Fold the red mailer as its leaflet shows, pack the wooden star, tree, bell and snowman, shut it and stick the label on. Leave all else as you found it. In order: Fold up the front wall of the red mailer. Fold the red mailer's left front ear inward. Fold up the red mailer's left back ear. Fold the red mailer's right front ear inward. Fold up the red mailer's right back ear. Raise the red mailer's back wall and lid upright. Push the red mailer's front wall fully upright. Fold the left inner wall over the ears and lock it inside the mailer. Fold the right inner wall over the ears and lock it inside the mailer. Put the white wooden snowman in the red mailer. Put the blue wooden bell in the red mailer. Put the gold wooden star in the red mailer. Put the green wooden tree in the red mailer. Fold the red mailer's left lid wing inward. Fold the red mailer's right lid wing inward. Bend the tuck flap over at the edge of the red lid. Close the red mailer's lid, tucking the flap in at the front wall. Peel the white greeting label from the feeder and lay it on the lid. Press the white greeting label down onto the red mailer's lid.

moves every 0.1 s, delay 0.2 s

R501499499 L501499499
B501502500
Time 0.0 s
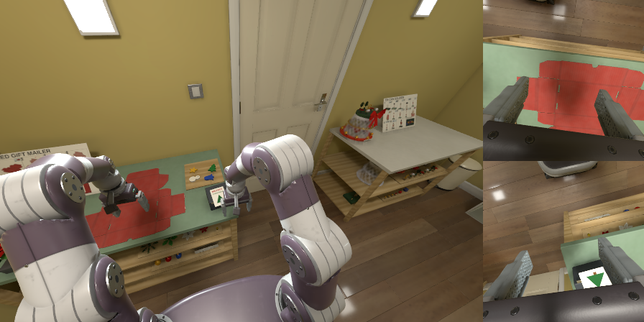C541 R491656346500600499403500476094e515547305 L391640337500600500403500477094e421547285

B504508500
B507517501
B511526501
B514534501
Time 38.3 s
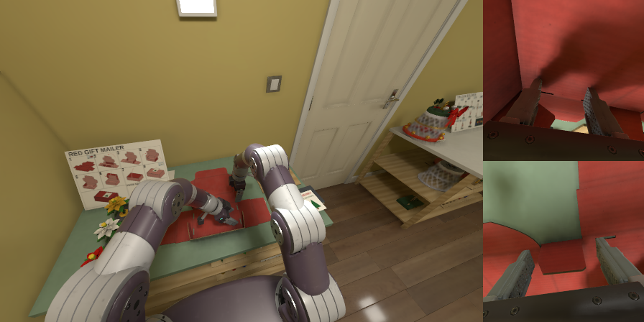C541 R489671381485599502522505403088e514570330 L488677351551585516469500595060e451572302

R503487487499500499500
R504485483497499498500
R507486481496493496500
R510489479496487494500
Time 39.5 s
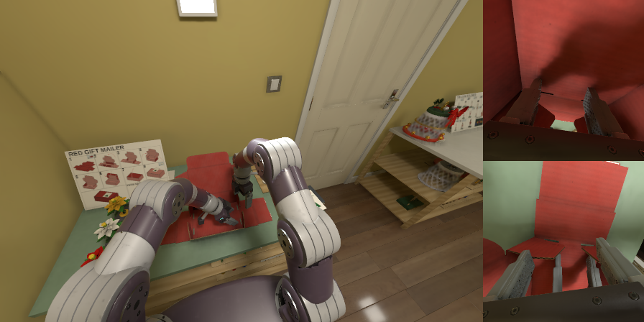C541 R498659362501600491556492418088e516557319 L488677351550585516469500595060e452572302

R503514490 L479482493490491505500
L474482493491492505500
L481490495494495503500
L492496499
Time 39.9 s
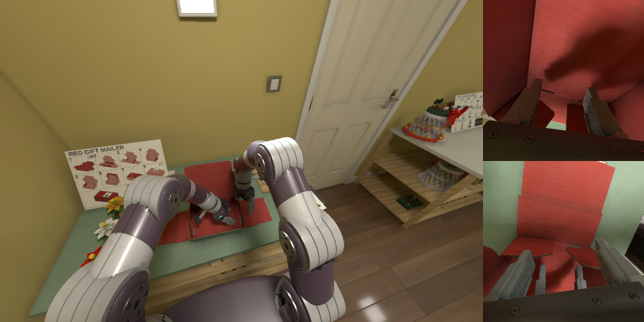C541 R499661357502599489559490420087e516556317 L483673349544589512462506592060e450567301

L498500501499499501500
hold
hold
hold
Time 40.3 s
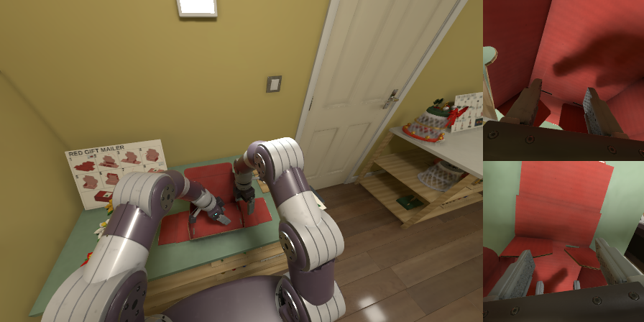C541 R499661356502599488559489420086e516556317 L478670348541591510457510590060e449564300

hold
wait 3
L501489490499496499460
L502477478498492499460
R500509499 L504471468497490500460
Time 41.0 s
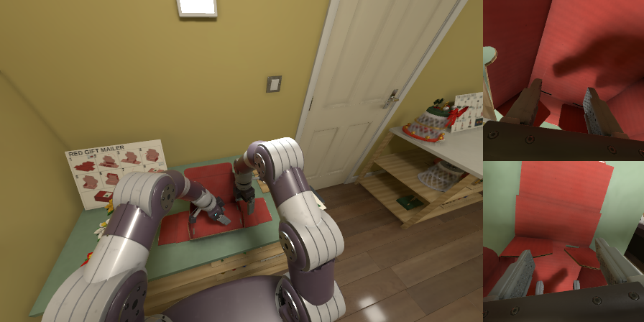C541 R499661356502599488559489420086e516556317 L478670347541591510457510589060e449564300

L505471462497489500476
L508481458496489499500
L509494458496489499500
R500508499 L508506462496489499500
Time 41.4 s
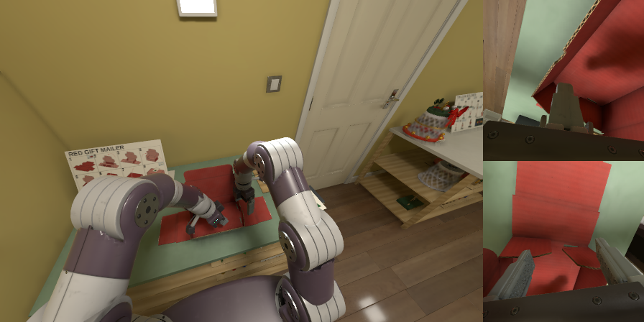C541 R499662356502599488559489420087e516556318 L480658333540591513443513581000e449553286

L506514470497490499500
R500508498 L503520487497492499500
L499522502498493500500
L496513514498496500500
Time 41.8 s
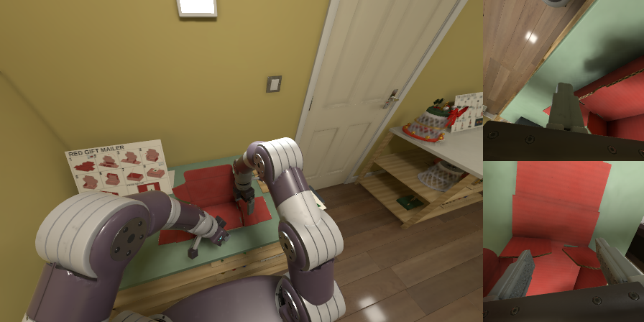C541 R499662357502599489559490420087e516556318 L483661319539591515432517571000e450550275

R500508498497501499500 L494502521
R497508497497508498500 L494497524
R494508495498515497500 L495496523
R493509495499519497500 L496498516
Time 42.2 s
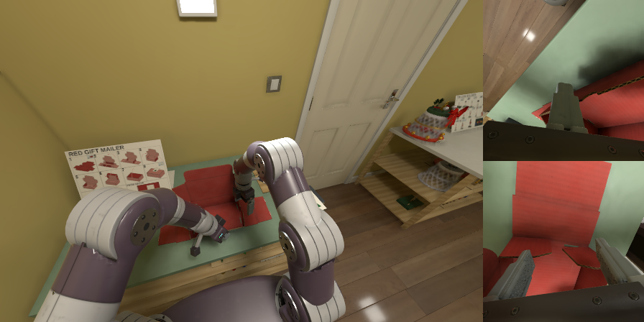C541 R499662356502599489557490419087e516556317 L482666325538591515429519568000e451554281

R493509495500519497500
R494511495502518499500
R495512496504516500500 L499499499
R498511496503510500500 L492497489499496501500
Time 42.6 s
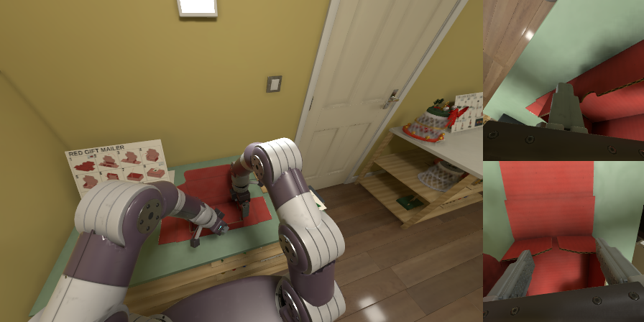C541 R496662355502600493534493406087e515555316 L481665330538591515429519568000e451554285

R499512496502504500500 L481496479498491503500
L465498479496487504500
L453500484495485505500
L447502488495484506500
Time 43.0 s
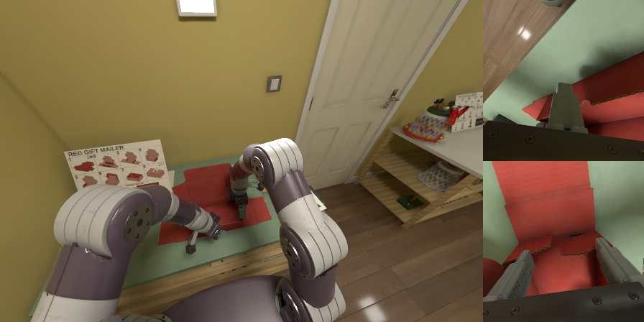C541 R495663354501600498524498403087e514554313 L475664324535592517423518561000e449552280

L446502489495484506500
L446503489495484506500
L445503489494484506500
L445503490494484506500
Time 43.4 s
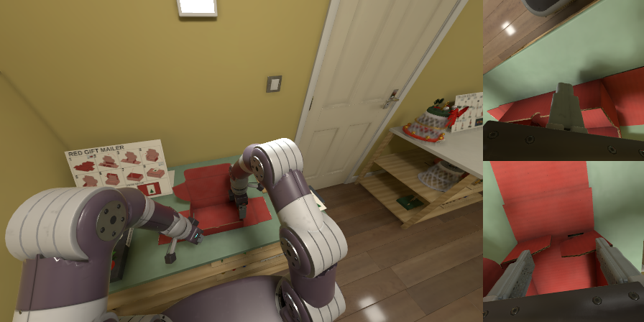C541 R495663354501600497524497403088e514554313 L450664319523596517409515538000e440548277

L445505494494483507500
L447508505494483507500
L450510516495483507500
L453512524495484507500
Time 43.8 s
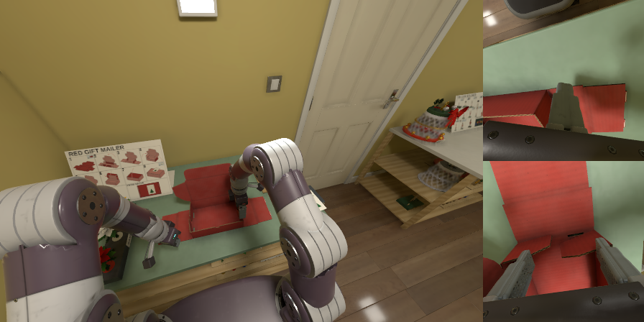C541 R495663354501600497523497403088e514554313 L431666317513598514402511517000e433547279

L456513528495484507500
L457514530495484506500
L458514528496484506500
L468515521497488505500
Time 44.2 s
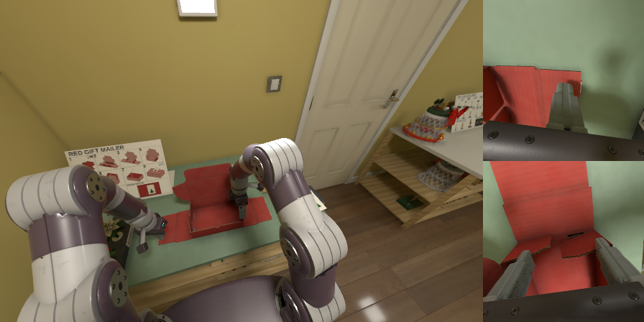C541 R495663354501600497523497403087e514554313 L409671329502600507400503491000e422554293

L480517514498492504500
L491515507
L497511502
L500505500
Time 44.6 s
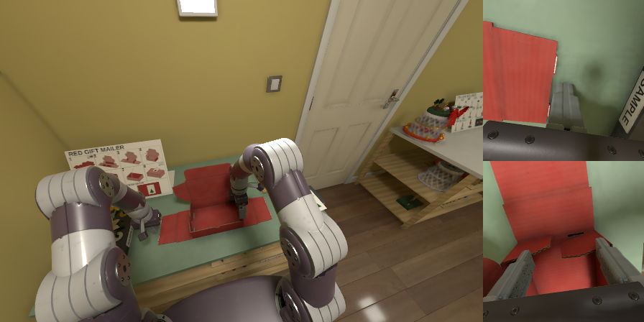C541 R495663354501600497523497403087e514554313 L400678335497600503402497478000e418562300

hold
hold
R501512498501501500496 L506502505
R501512499500501500500 L512501509
L511500508500499500500
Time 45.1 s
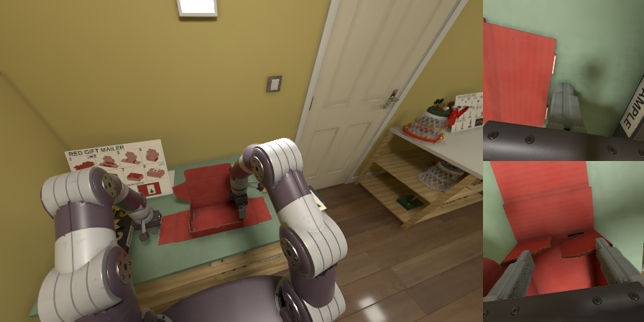C541 R495663354501600497523497403087e514554313 L400679335496600504402497478000e417563300

L507499504
L504496502
L505493501
L506489501501500499500
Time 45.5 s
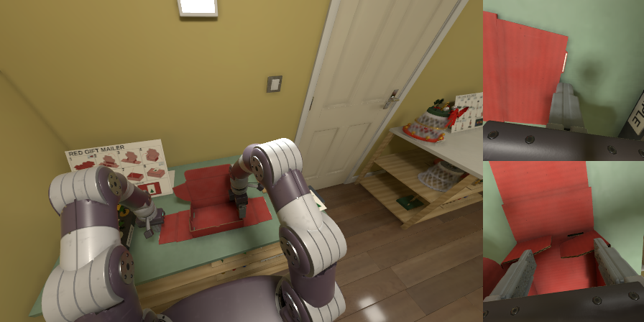C541 R495663355501600496523496403083e515555314 L403679338496600503403496477000e420563302

L507487501501500497500
L509485502502500495500
L511484502503500493500
L513485503504500491500
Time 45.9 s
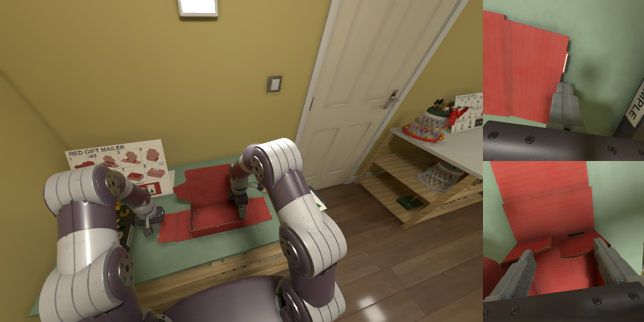C541 R495663355501600497523496403083e515555314 L404675338496600504403497477000e421560300

L516487503505500488500
R501512499 L520492504506499485500
L524497505507499483500
R501512499 L525502506508499482500
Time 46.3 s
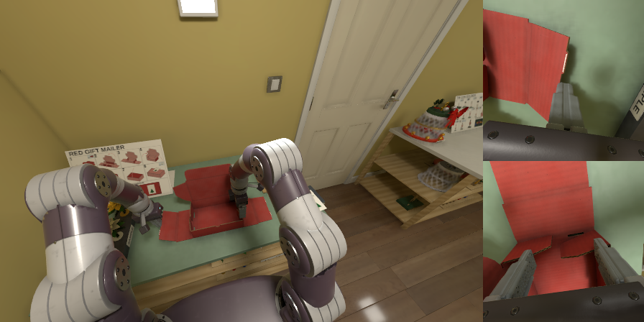C541 R495663355501600497523496403083e515555314 L407668339508599509403510478000e421556296

L522504506508499484500
L517511505505499490500
L512516504
L507518502499500502500
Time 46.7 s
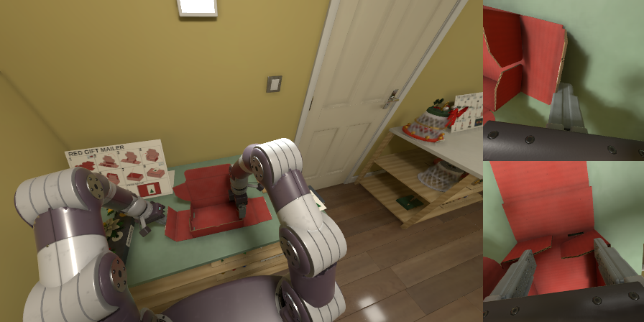C541 R495663355501600497523497403083e514555314 L417669341532593520409536479000e417559295

L503516501498500505500
L503510500
L503503500499500501500
L505495500500500498500
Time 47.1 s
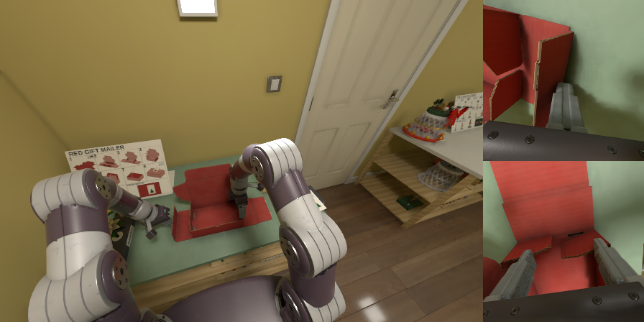C541 R495663355501600497523497403083e514555314 L419675342530593520408534479000e417562298

L507488501502500495500
L510483502503500492500
L512482502503499491500
L515483503504499491500
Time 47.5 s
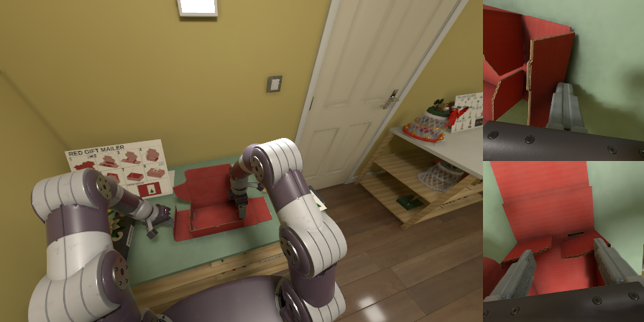C541 R495663355501600497523497403083e515555314 L420673342532592521409536479000e418561297

L517485503504499491500
L512491503
L506497501
hold
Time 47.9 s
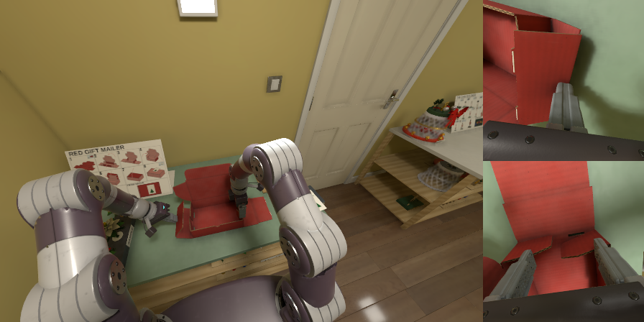C541 R495663355501600497523497403083e515555314 L425666343543586526415548480000e418558294

hold
L501500500500500500500
hold
hold
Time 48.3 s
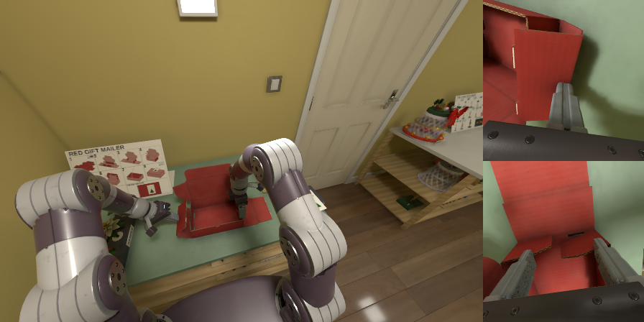C541 R495663355501600497523497403083e514555314 L426665343544586527416550480000e418558294

hold
L502500501500500500540
L502500501500500500540
L501500501499500500540
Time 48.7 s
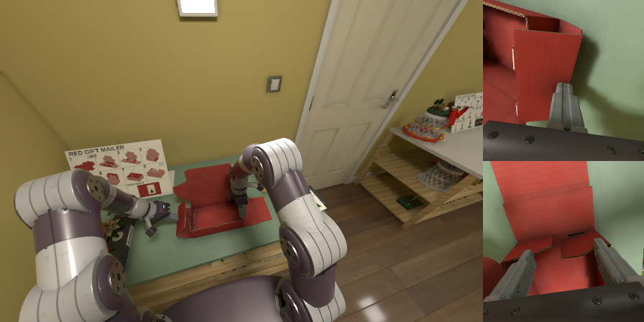C541 R495663355501600497523497403083e514555314 L425665343544586527416550480000e418558294

hold
L502502501500500500500
L504502502502500496500
L508502503504500491500
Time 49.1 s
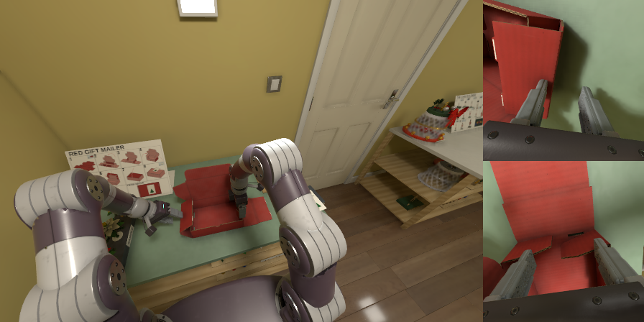C541 R495663355501600497523497403083e514555314 L425664343545585526416550480046e418558294

R501511499 L513501505505499488500
L517499506505498487500
L521497507503499491500
L524495508
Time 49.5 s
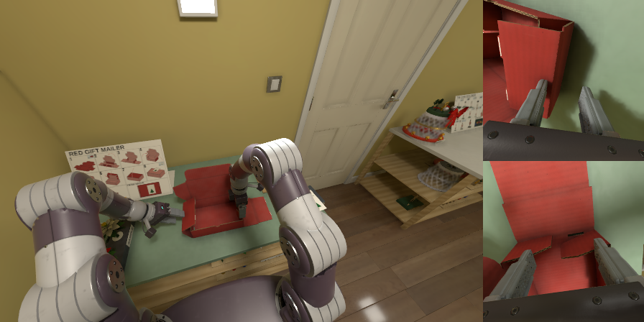C541 R495663355501600497523497403083e514555314 L429664345556576532424563483046e415560295

L525494508499500504500
L524494506497500508500
L520496504495501512500
L514500503494502515500
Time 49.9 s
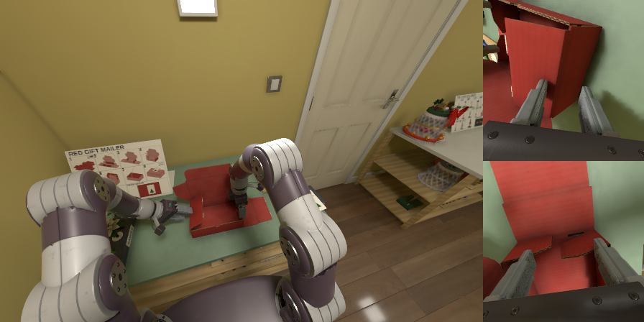C541 R495663355501600497523497403083e514555314 L438661347558575532426565483046e419560295

L508504502493502517500
L504507502492502517500
L503509502492502517500
L502511501493501517500
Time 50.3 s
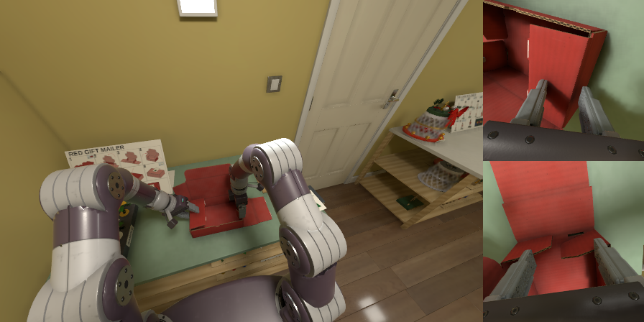C541 R495663355501600497523497403083e514555314 L443662348541588524413545480046e429555295

L502513501493501517500
L502515501493501517500
L499517502494499517500
L495518502497498517500
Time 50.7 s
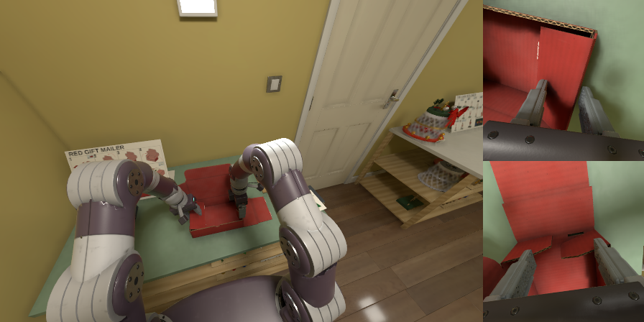C541 R495663355501600497523497403083e514555314 L444666348518597513404521479046e436555298

L492513504503496515500
L490506507509495513500
L490501509514495511500
L492499509516496509500
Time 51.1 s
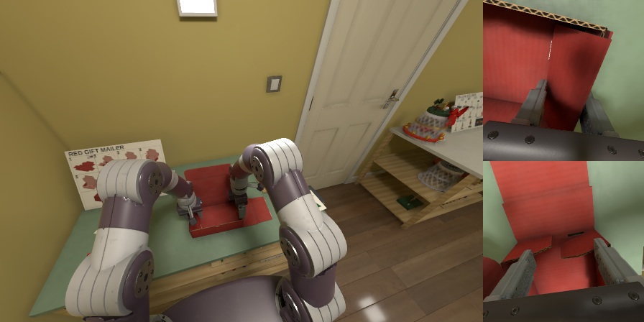C541 R494663354501600497523497403083e514555314 L442672349495599513403499475046e443558303

L494498509516497508500
L494498509517497507500
L493497508518498507500
L493497507518498507500
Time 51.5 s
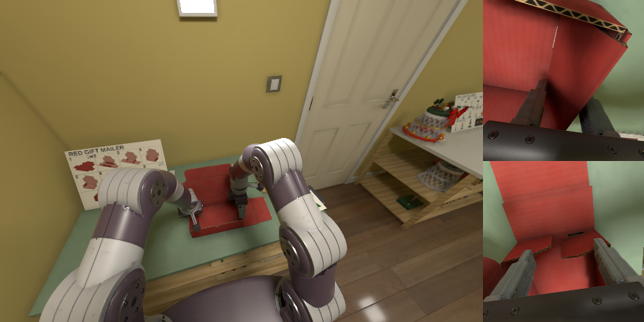C541 R494663355501600497523497403083e514555314 L439672353482591536405493468047e446561295

L493497507517499506500
Re498503503 L494497507515499505500e500523472
L495497505510499504500e500513486
L496498503505499502500
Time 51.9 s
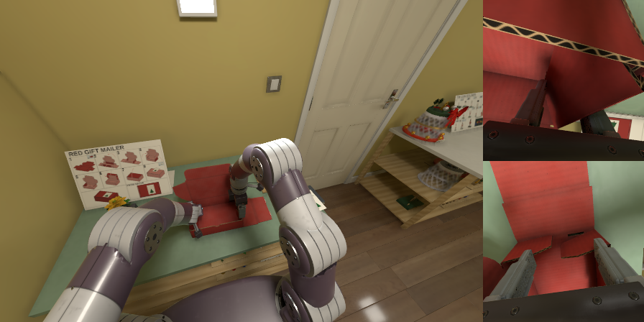C541 R494663355500600497523497403083e514554314 L437671356475579557406495466047e447572280

hold
hold
R500511498500498500500 L495499502500498502472
R499511498500497500500 L493499502500496502500
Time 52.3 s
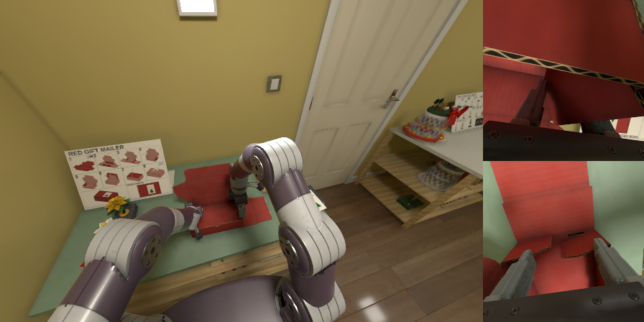C541 R494662355501600497523497403083e514554314 L437670356475576560406496466047e447573278

R500512498500496500500
R499512498500495500500
L496503503e501501507
L496507503500498502495e502503509
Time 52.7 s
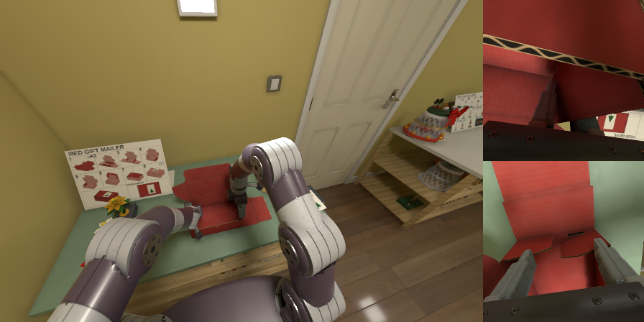C541 R494662355500600497526497404083e514554314 L436670356474576559407496464022e447572279

L496512502e502506510
L496516502e502509512
L497518502
L497518501
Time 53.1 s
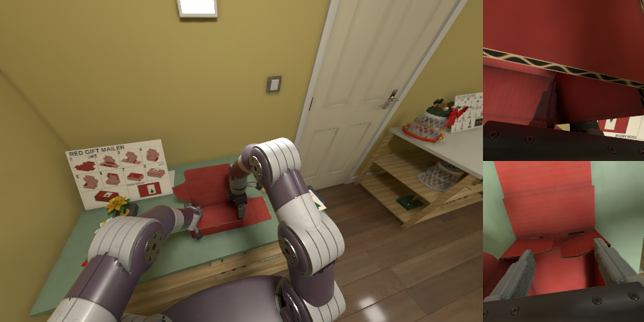C541 R493663355500600497528497404083e513555315 L436672357474575561406496465022e447573280

L498518501
L498518501e503512509
L500517502501500502500e502513506
L501516504502503502500e501515502
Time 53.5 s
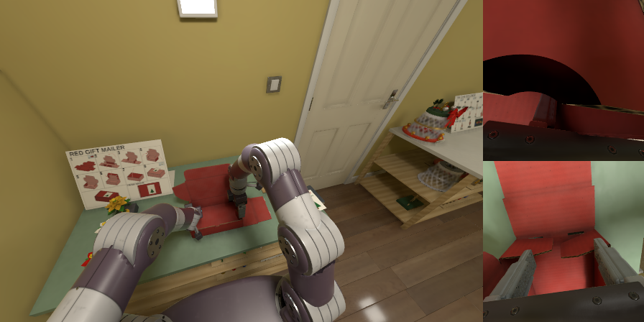C541 R493663355500600497529497404083e513555315 L436674357474577559407496465021e447574283

L502516504503505503500e501516500
L503515505503505503500e501517499
L502514504503503503507e501517498
Le502517498
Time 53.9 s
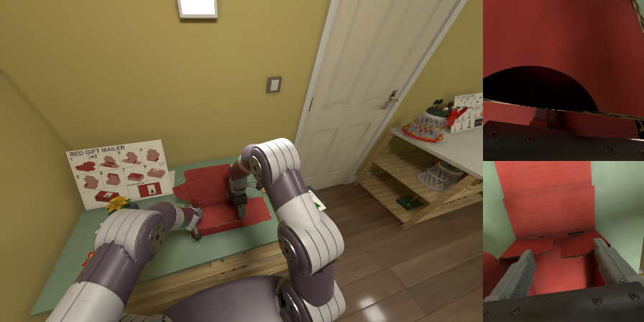C541 R493663355500600497529497404083e513555316 L437675357477578559405495470021e446573285

hold
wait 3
R503512499500499500500 L499507503504497502500
R504512499500498500500 L498502502504495502500
L498496501504495503500
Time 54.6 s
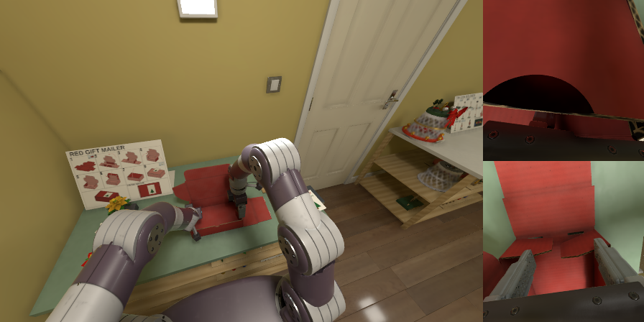C541 R493663355500600497529497404083e514555315 L437675357479578559404495472021e446573284

R504512499501498499500 L498492501503496503500
L497490501502494502500
L496491500501492502500
L496498501
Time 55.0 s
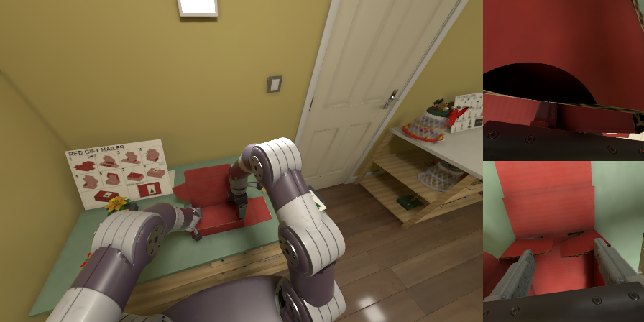C541 R494663355501600497530497405083e514554314 L436673356475576559406495467020e447571282

L496506501
L496510502501497501500
L497510502
L497511501500496502506
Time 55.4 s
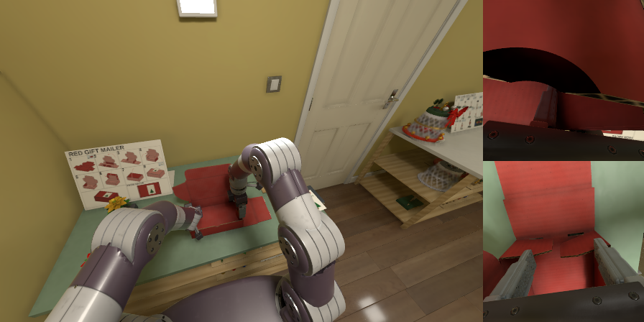C541 R494663355501600497530497405083e514555314 L436672356472576558407495463021e447571283

L497514501e503511509
L497516501500497502500e503511509
L497517501e503512509
L499517502500500502500
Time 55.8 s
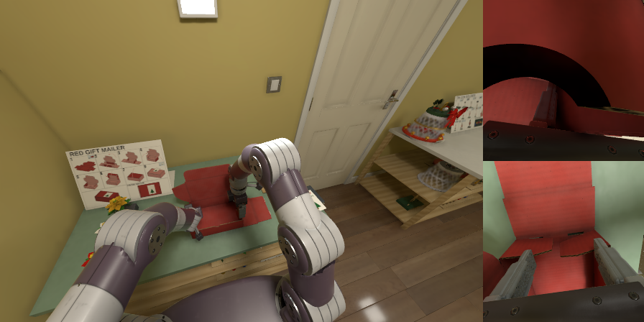C541 R493663355501600497530497405083e514555315 L436674357473576559407496463021e447573284

L500516503501503503500
L502514504502505503500
L503514504502506503500
L502513504503504503500e501515499
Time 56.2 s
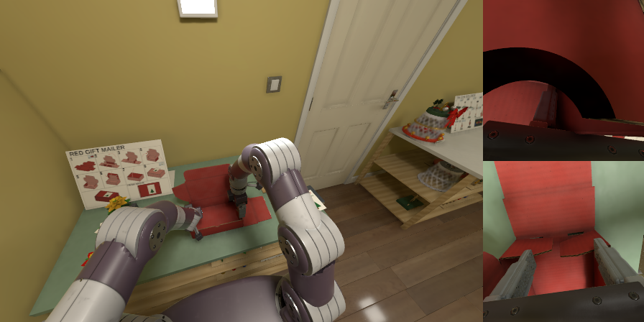C541 R494663355501600497530497405083e514555315 L436674357475578558406495465021e447572285

L501513504e501515500
Le502516499
hold
hold
